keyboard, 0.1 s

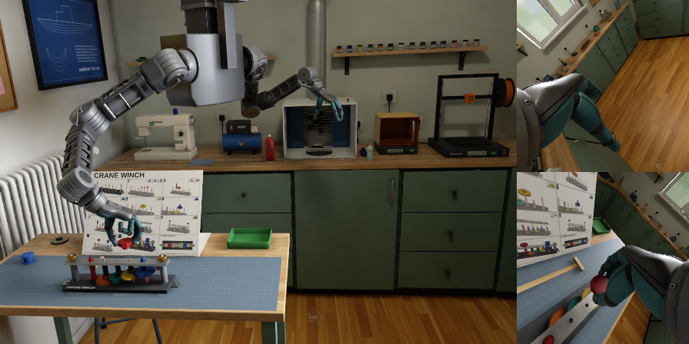R -421 520 1132, 0 100 0, 93 0 36, 37, tips 16 21 124, 24 73 125, 6 73 125, -10 43 56. L 300 306 1902, 0 100 0, -81 0 58, 96, tips 15 12 123, 21 -106 124, 4 -106 125, -13 -107 122. Base. Camera 660, -1 28 96, 100 5 0

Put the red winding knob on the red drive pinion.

R> a23 f1 s2 q1 x15 thumb 0 2 0 middle 0 -1 0
